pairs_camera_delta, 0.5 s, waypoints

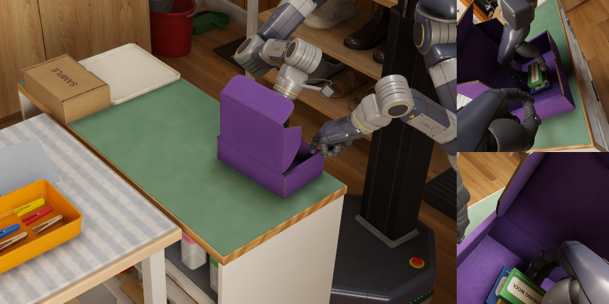R 101 -5 1800, -2 80 59, -71 41 -57, 37, tips 15 17 124, 24 70 125, 6 69 125, -10 42 56, -22 41 51. L 242 20 1687, 2 81 58, 89 25 -38, 0, tips 33 -78 94, 29 -110 121, 5 -41 63, -10 -38 59, -22 -37 55. Base. Camera 1954, 1 -80 -59

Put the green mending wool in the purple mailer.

R: position x=+0 y=+1 z=+0 grip=+13 thumb thumb_x=+0 thumb_y=-7 thumb_z=+0 index index_x=+0 index_y=+9 index_z=+0 middle middle_x=+0 middle_y=+9 middle_z=+0 ring ring_x=+0 ring_y=-1 ring_z=+2 little little_x=+1 little_y=-1 little_z=+1 | L: position x=+0 y=+0 z=+0 thumb thumb_x=+0 thumb_y=+0 thumb_z=+0 index index_x=+0 index_y=+0 index_z=+0 middle middle_x=+0 middle_y=+0 middle_z=+0 ring ring_x=+0 ring_y=+0 ring_z=+0 little little_x=+0 little_y=+0 little_z=+0 | base forward=+0 left=+0 turn_left=+0.0
